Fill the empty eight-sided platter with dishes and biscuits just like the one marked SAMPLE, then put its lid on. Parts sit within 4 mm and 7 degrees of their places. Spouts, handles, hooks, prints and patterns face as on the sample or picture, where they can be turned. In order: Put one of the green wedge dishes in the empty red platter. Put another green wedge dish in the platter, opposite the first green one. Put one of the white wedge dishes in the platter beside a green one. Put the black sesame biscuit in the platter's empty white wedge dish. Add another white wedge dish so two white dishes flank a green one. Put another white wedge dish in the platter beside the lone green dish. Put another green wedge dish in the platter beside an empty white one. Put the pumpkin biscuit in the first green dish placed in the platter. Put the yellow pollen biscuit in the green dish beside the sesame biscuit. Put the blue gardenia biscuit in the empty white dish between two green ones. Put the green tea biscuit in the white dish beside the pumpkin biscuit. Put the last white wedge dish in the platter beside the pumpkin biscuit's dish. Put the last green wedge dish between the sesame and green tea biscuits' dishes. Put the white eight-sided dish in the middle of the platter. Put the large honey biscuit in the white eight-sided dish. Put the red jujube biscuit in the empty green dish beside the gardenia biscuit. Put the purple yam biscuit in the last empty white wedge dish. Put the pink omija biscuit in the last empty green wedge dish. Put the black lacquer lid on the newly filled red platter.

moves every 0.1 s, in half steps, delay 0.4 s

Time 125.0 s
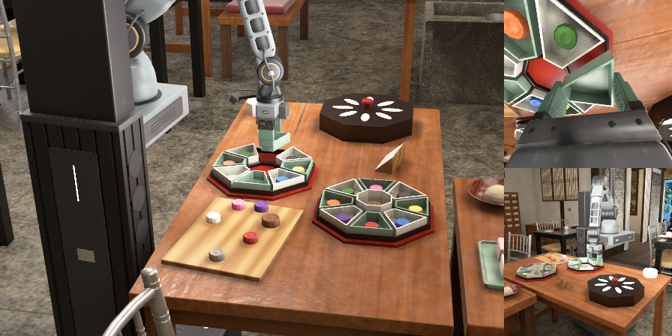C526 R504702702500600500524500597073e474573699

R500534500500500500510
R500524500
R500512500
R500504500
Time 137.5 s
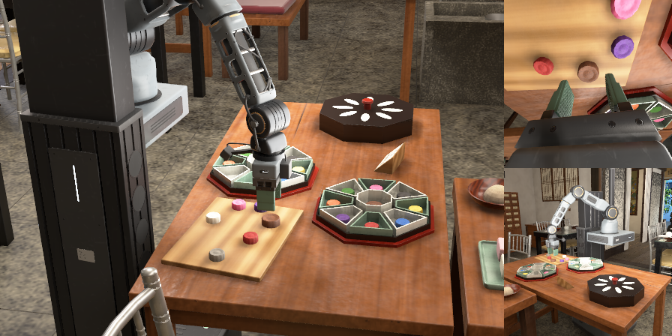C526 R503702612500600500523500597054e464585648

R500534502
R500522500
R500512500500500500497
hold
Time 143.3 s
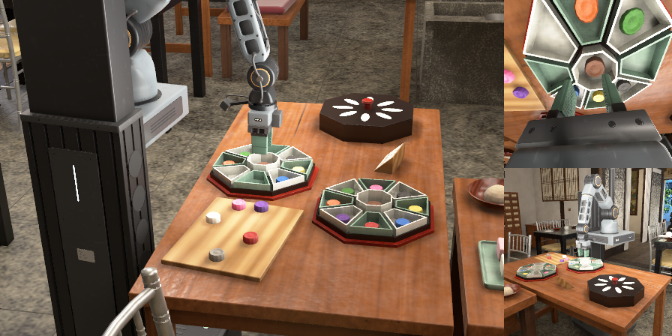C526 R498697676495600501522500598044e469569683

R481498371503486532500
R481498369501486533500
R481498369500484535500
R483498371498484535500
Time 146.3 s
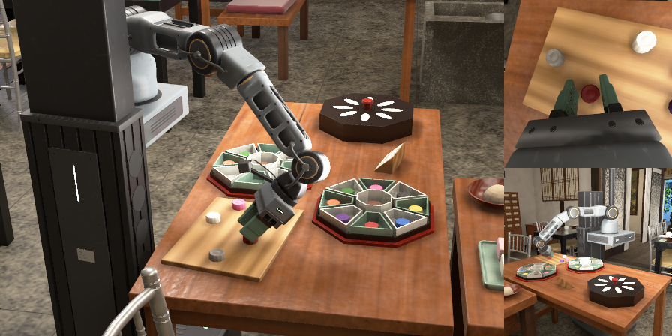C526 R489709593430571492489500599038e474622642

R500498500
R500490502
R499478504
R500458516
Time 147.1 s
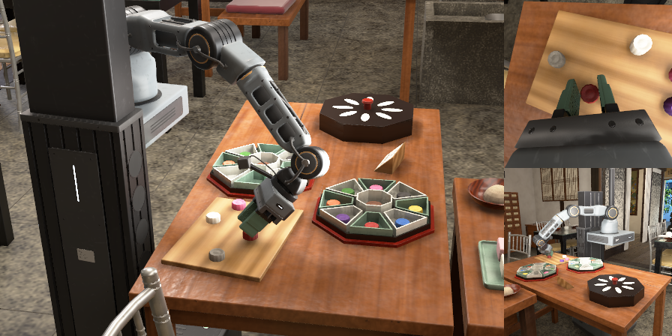C526 R489706594430571492488500599032e474619642

R503498631500520500500
R503500633500520502500
R503502633500520502500
R503502633502522500500
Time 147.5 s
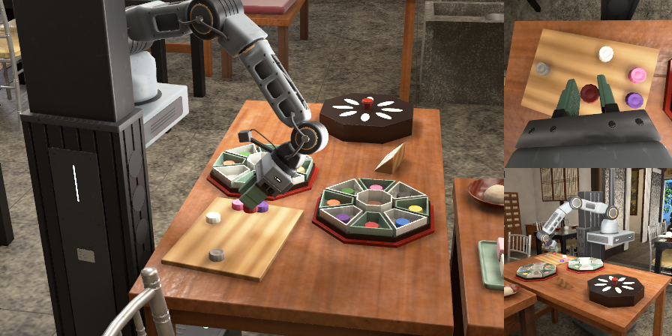C526 R489697610430571498497500600032e475604647

R503502624502520500500
R503510604502516500500
R503518575500512500500
R501520543500508500500
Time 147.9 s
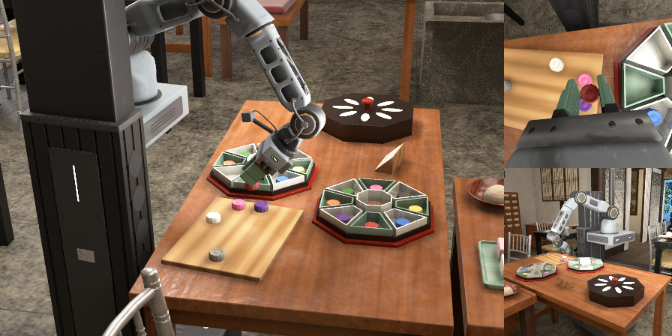C526 R489697639430571507511501599032e478595658

R500516516
R501510504
hold
hold
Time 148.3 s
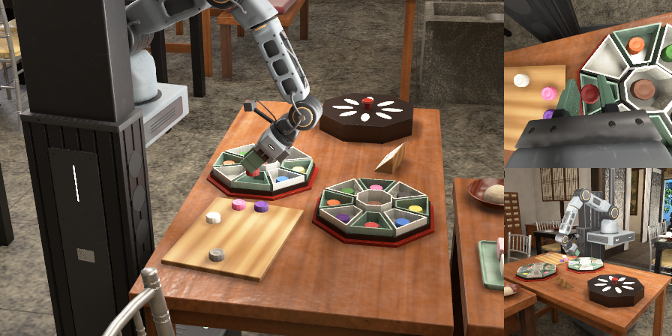C526 R490699659431571514522501598032e481592667

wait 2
R505500503502502500500
R510504506502504500500
R507510505
R502516502
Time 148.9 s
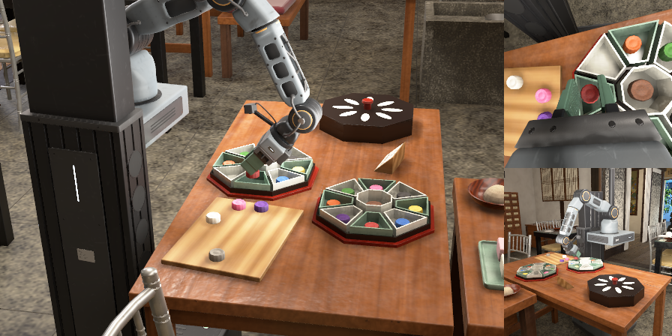C526 R490701660431571515522501597032e482594668

R500520500
R500524500
R500522498
R500518498500500500504
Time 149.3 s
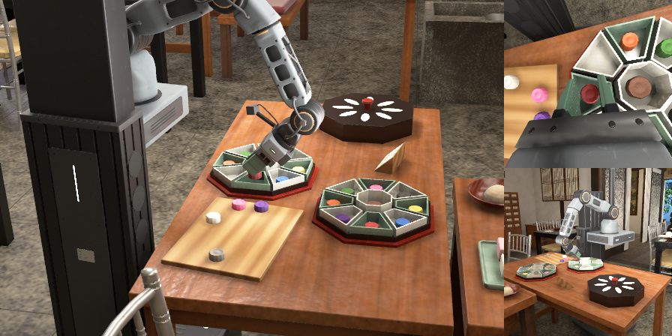C526 R491702660431571517524500597032e483595668

R500512498
R500506498
hold
hold
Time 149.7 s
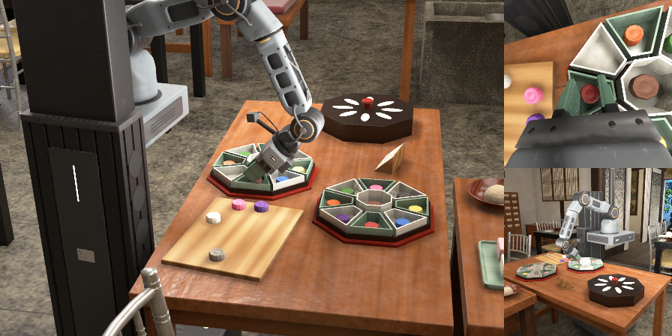C526 R491707660431571517524500597032e484599667

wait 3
R500498502
R500490502
R500478500
R500462500
R499454496500500500510
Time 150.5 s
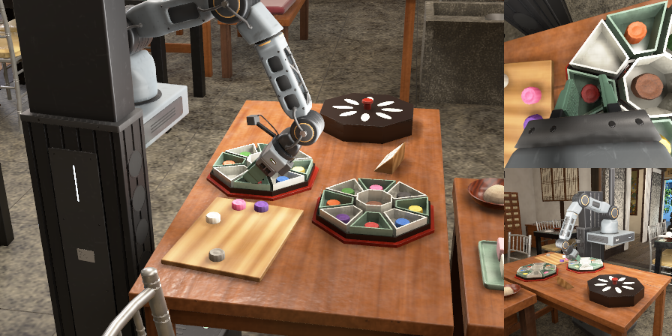C526 R491708660431571517524500597036e485600667

R501464475500502500500
R503484450500504500500
R506496419500506500500
R508498398500508500500
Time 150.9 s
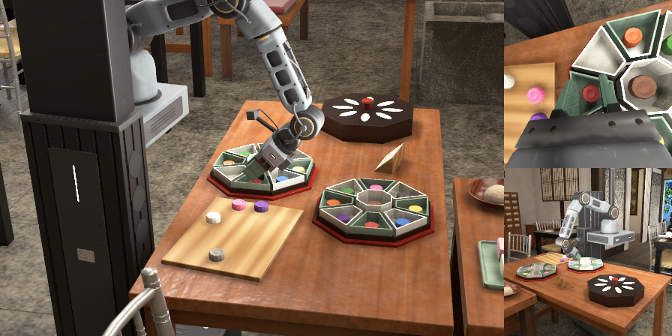C526 R491704660431571517524500597036e483596667

R506500398500508500500
R505502411498506500500
R503508442
R502514471500502500500
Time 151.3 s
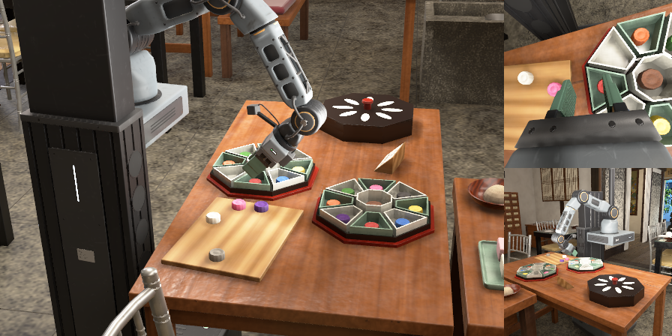C526 R492699650432571519527500596046e480595662

R500510490
hold
hold
hold
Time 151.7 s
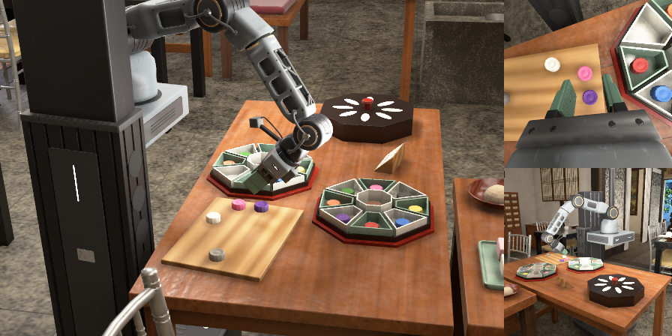C526 R493699631433571522531500595046e478602652

hold
R506504501
R511508502498498500500
R509516502
R502524502500500500497
R500530500
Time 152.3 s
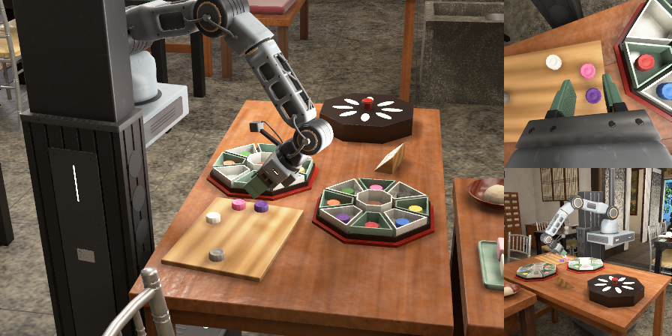C526 R493701630433571523532500595046e478604651

R500528498
R500520500
R500510500
R500504500500500500497
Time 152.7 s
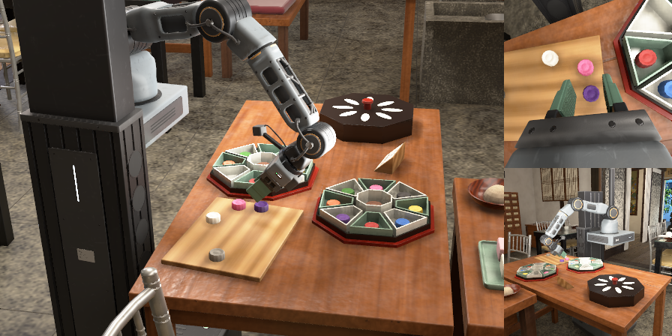C526 R495704630433571522531500595046e479608652

hold
R500500500500500500497
hold
R500500500500500500497
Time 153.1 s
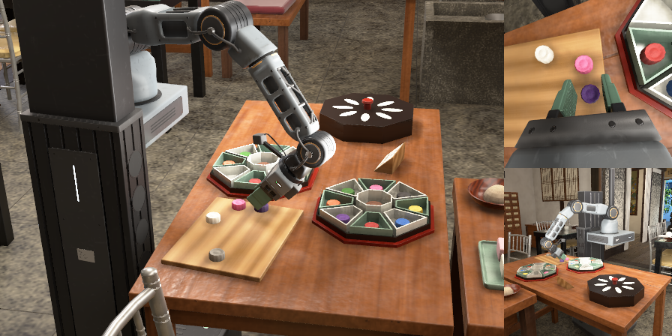C526 R495708630433571522531500595043e480611651

hold
R500500500500500500497
hold
R500500500500500500497
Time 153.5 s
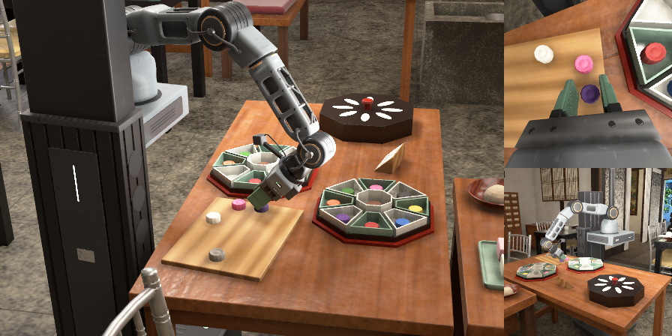C526 R495709630433571522531500595037e480612651

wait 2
R500490500
R498476502
R493458516500506500500
R487446534500516500500
